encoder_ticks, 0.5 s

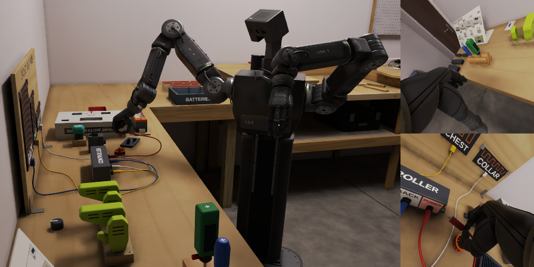R joints 25 141 -70 134 54 -45 120, 201 -572 108, 1 0 -100, 12 -99 0, 0, tips 15 31 90, 16 44 92, 6 38 52, -9 35 47, -18 35 43. L joints 136 23 -117 97 96 -66 71, 542 52 303, 0 0 -100, -100 0 0, 81, tips 13 10 103, 18 -89 104, 3 -90 105, -11 -90 102, -24 -88 86. Torso joints 641. Base. Camera 1647 107 628, -93 -22 -31, -25 97 3
2330,3648,1252,3577,2666,1539,3415,0,15,31,90,16,44,92,6,38,52,-9,35,47,-18,35,43,3595,2315,721,3155,3139,1293,2852,81,13,10,103,18,-89,104,3,-90,105,-11,-90,102,-24,-88,86,641,0,0,2048

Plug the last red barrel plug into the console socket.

2334,3665,1202,3567,2761,1448,3542,0,16,35,88,17,39,88,6,37,53,-9,35,47,-18,35,43,3595,2314,721,3154,3139,1293,2852,81,13,10,103,18,-89,104,3,-90,105,-11,-90,102,-24,-88,86,641,0,0,2048
